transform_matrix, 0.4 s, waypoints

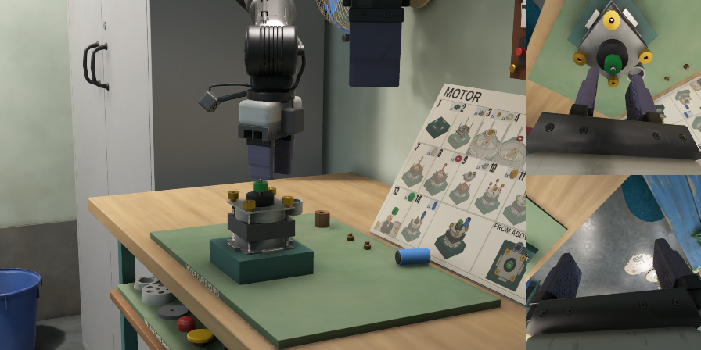R 419 -300 361, 0 0 -100, 0 -100 0, 94. L 287 191 169, 0 1 -100, 46 89 1, 37. Base. Camera 400 -1014 418, -10 97 -21, 99 10 0
right matrix: 1.000 0.000 0.001 0.419 0.000 -1.000 0.000 -0.300 0.001 0.000 -1.000 0.361; gripper: 0.094
left matrix: -0.890 0.457 -0.003 0.287 0.457 0.890 0.015 0.191 0.009 0.012 -1.000 0.169; gripper: 0.037
base: 0.000 0.000 0.000

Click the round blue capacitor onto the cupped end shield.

right matrix: 1.000 -0.001 0.001 0.419 -0.001 -1.000 0.000 -0.300 0.001 0.000 -1.000 0.361
left matrix: -0.978 -0.206 -0.030 0.328 -0.206 0.978 0.001 0.200 0.029 0.007 -1.000 0.164
